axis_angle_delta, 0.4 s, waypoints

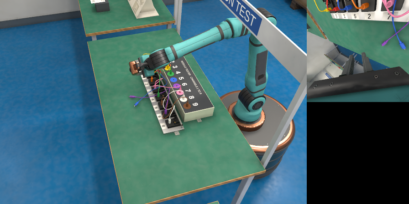R 814 -21 961, 45 -52 -72, -15 75 -64, 24. Base. Camera 925 1175 1962, -11 -68 -72, -99 17 0

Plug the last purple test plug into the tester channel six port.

position: 2.0 2.8 -4.5; rotation: 0.79 0.01 -0.61 30.4
base: 0.0 0.0 0.0
